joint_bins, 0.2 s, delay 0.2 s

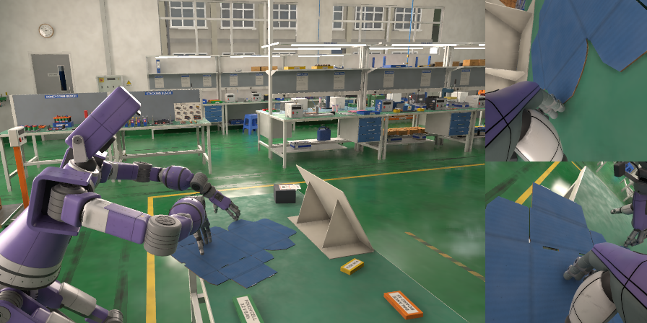R joints 106 34 -87 104 71 -57 -10, 499 -8 25, 13 -16 -98, 20 97 -13, 96, tips 15 -12 123, 22 96 127, 4 106 125, -13 107 122. L joints 96 51 -74 85 49 -48 -13, 660 299 20, 30 46 -83, -72 68 12, 96, tips 15 12 123, 21 -108 123, 4 -106 125, -13 -107 122. Torso joints 346. Base. Camera 332 -1288 691, 25 94 -24, 97 -26 -2

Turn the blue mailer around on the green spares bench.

132 122 124 122 128 130 129 255 128 128 128 127 129 128 128 128 128 128 128 128 133 109 125 107 120 127 137 255 128 128 128 128 129 128 128 128 128 128 128 128 128 128 128 128
